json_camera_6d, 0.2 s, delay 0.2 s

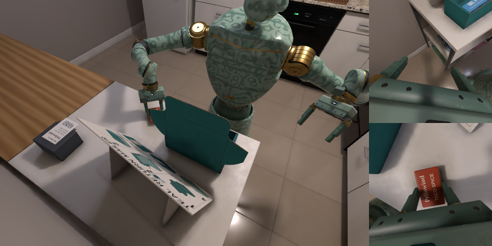R -141 -47 884, 6 84 54, -97 18 -17, 55. L 476 24 681, -55 79 27, -29 -48 83, 110. Base. Camera 1469, 1 -65 -76
{"right": {"position": [-0.141, -0.047, 0.884], "rotation": [0.237, 0.510, -0.827, -0.969, 0.180, -0.167], "gripper": 0.055}, "left": {"position": [0.476, 0.024, 0.681], "rotation": [-0.786, -0.377, -0.490, -0.286, -0.480, 0.829], "gripper": 0.110}, "base": [0.000, 0.000, 0.000]}

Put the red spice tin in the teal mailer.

{"right": {"position": [-0.090, -0.070, 0.804], "rotation": [0.444, 0.452, -0.774, -0.887, 0.344, -0.308], "gripper": 0.045}, "left": {"position": [0.476, 0.025, 0.681], "rotation": [-0.786, -0.378, -0.490, -0.287, -0.480, 0.829], "gripper": 0.110}, "base": [0.000, 0.000, 0.000]}
